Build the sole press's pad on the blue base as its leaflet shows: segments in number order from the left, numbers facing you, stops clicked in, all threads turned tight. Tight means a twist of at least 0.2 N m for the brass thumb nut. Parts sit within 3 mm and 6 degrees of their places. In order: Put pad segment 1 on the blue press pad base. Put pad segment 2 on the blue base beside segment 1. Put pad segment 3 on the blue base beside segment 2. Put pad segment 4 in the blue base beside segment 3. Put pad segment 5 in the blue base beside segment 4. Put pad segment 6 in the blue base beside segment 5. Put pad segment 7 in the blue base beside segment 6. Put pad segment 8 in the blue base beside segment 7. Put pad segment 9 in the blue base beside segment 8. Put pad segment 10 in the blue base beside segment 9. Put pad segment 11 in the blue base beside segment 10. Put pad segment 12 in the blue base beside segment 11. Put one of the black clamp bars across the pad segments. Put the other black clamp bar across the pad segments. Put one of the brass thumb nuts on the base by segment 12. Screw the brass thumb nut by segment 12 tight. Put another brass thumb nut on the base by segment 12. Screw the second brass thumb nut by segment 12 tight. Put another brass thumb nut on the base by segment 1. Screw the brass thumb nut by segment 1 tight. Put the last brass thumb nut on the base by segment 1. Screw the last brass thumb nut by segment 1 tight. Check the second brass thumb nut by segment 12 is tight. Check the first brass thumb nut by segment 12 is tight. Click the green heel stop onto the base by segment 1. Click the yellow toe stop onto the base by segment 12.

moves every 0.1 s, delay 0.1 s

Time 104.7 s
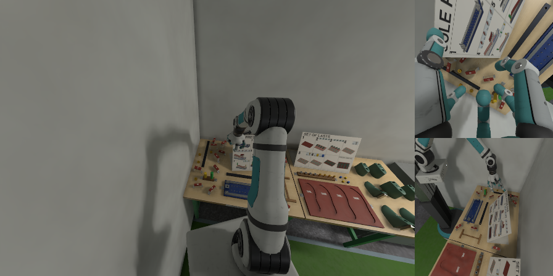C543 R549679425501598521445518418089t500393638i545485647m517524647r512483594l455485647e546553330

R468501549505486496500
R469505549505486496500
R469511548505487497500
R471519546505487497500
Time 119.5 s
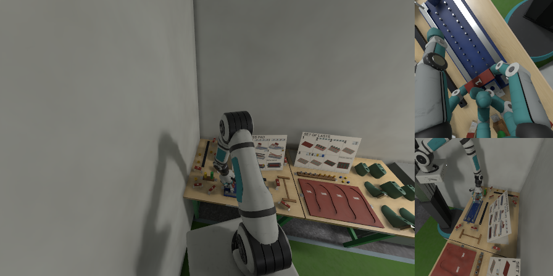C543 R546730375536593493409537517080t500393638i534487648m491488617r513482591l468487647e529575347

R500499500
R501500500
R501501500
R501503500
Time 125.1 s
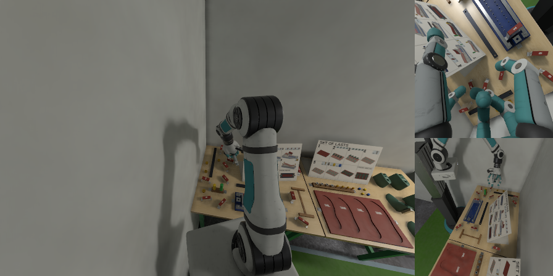C543 R549680395536593493409537517080t500393638i545486647m491488617r513482591l455485647e536550326

R501524499e500523503
R501524499e499523503
R501521499e500522502
R500519499e500520500
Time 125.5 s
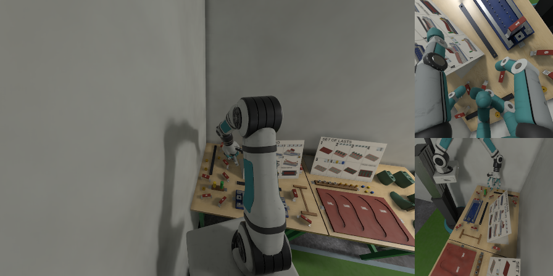C543 R549681395536593493409537517080t500393638i545486647m491488617r513482591l455485647e535551327

R500519499e500521501
R501519500e500521501
R501519500e500520500
R501519499e500520500
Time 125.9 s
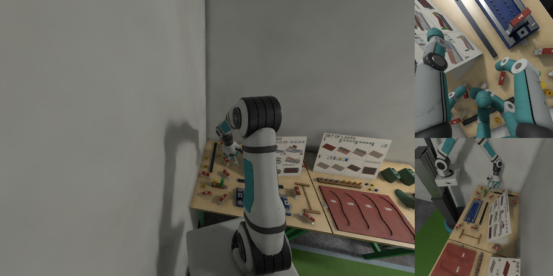C543 R549681395536593493409537517080t500393638i545486647m491488617r513482591l455485647e535551327

R501518499e500520500
R501519499e500520500
R501520499e500521501
R501519499e500521500
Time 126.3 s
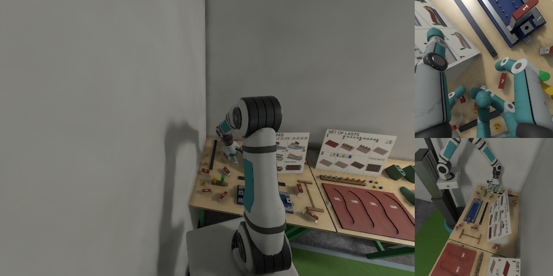C543 R549681395536593493409537517080t500393638i545486647m491488617r513482591l455485647e535551327

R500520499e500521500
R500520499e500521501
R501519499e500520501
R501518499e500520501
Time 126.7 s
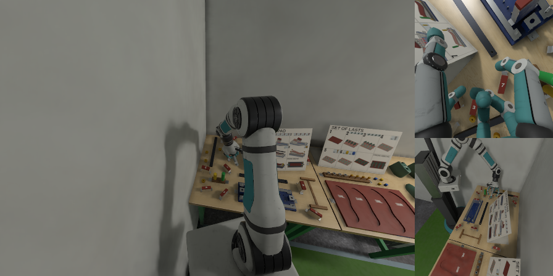C543 R549681395536593493409537517080t500393638i545486647m491488617r513482591l455485647e535551327

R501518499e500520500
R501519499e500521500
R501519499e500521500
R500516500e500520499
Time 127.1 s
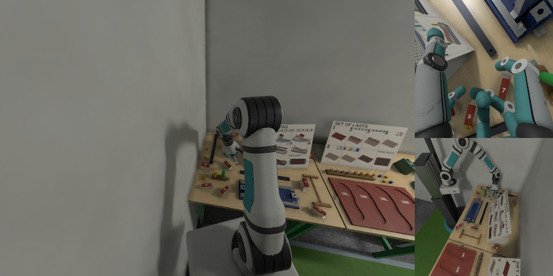C543 R549681395536593493409537517080t500393638i545486647m491488617r513482591l455485647e535551327

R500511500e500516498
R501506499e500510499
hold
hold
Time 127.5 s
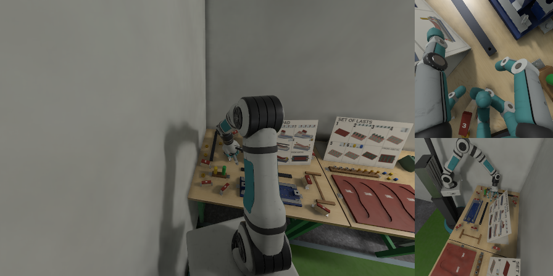C543 R549679395536593493409537517080t500393638i545486647m491488617r513482591l455485647e536550326

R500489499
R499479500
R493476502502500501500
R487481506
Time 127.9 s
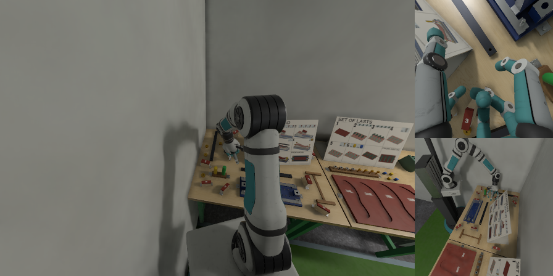C543 R548675395536593494409537517080t500393638i545486647m491488617r513482591l455485647e536548324

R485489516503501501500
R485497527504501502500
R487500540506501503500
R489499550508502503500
